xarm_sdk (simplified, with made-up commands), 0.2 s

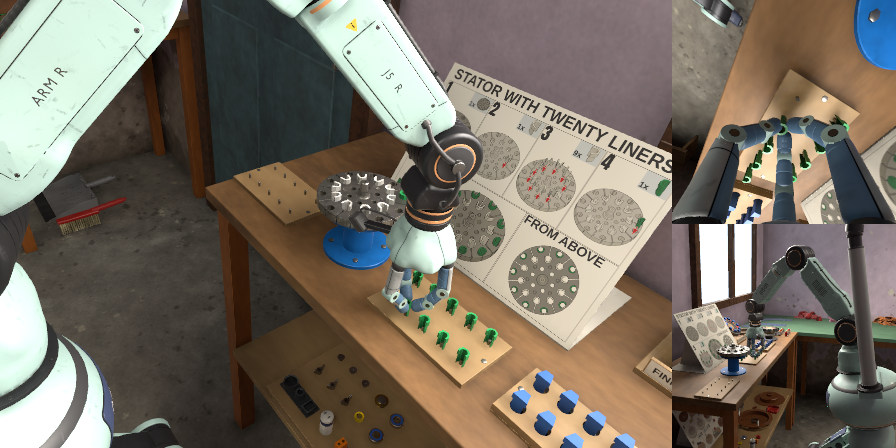R 445 -165 39, 0 0 -100, 100 5 0, 7, tips 0 -11 146, 11 6 146, -9 6 146. Base. Camera 16 -510 568, 50 62 -60, 81 -59 7
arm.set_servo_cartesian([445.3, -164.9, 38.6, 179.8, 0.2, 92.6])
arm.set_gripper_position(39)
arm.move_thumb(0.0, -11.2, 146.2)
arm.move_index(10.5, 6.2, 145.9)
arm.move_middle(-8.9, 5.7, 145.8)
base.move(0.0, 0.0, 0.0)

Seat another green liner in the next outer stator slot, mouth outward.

arm.set_gripper_position(0)
arm.move_thumb(0.0, -8.2, 145.2)
arm.move_index(6.5, 4.2, 144.9)
arm.move_middle(-5.9, 3.7, 144.8)
base.move(-0.1, 0.2, 0.0)
